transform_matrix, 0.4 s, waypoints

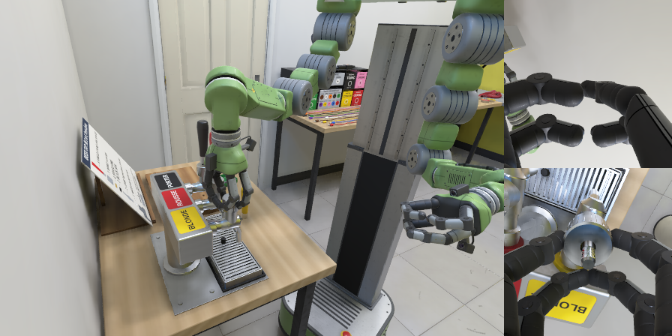R 655 -70 239, 0 0 -100, -10 100 0, 33, tips 19 -24 146, 18 25 146, -18 5 139, -18 -5 139. L 521 282 293, 92 -36 -16, 40 85 35, 0, tips 0 0 147, 18 -11 108, -18 -11 108, -18 11 108. Base. Camera 1010 352 605, -64 -62 -45, -71 70 4
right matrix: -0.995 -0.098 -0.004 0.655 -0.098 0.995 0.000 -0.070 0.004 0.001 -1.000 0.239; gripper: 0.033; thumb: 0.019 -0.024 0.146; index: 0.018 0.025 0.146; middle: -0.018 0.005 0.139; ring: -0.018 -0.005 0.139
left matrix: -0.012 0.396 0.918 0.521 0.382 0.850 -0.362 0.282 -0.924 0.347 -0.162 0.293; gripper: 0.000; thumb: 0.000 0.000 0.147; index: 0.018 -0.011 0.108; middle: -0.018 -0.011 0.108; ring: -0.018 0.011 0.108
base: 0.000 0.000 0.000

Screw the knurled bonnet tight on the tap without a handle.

right matrix: -0.927 0.375 -0.003 0.656 0.375 0.927 0.003 -0.077 0.004 0.002 -1.000 0.241; gripper: 0.018; thumb: 0.018 0.015 0.124; index: 0.018 -0.028 0.112; middle: -0.018 -0.024 0.120; ring: -0.018 0.024 0.120
left matrix: -0.013 0.396 0.918 0.522 0.382 0.851 -0.362 0.282 -0.924 0.346 -0.162 0.293; thumb: 0.000 -0.001 0.147; index: 0.018 -0.012 0.109; middle: -0.018 -0.012 0.108; ring: -0.018 0.011 0.109
base: 0.000 -0.001 -0.001
